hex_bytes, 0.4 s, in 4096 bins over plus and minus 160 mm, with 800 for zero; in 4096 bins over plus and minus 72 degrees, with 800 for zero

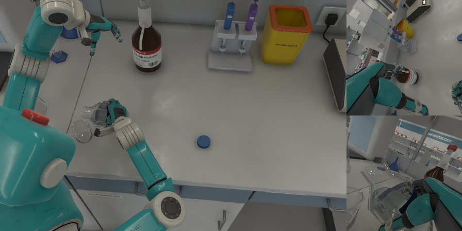R -185 733 503, -56 75 34, -1 -42 91, 63, tips 10 -12 80, 14 66 83, 2 63 83, -8 62 80, -18 61 71. L -154 508 550, 0 100 0, -76 0 -65, 63, tips 10 8 81, 14 -69 82, 3 -70 83, -8 -70 80, -19 -69 68. Camera 1720, 1 83 56, 100 -2 0

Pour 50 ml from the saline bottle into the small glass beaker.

80A7EA8287F77CC7DE3077F27F27FF7FF8117F7800800800800800800800800800800800800800800800000800800800800800800800800800800800800800800800
